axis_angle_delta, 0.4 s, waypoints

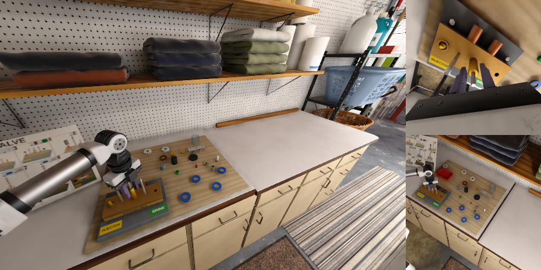R 673 86 108, -1 0 -100, 70 -71 0, 30. Base. Camera 253 -35 557, 79 -33 -51, -39 -92 0

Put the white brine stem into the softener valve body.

position: 0.0 0.0 3.5
base: 0.0 0.0 0.0
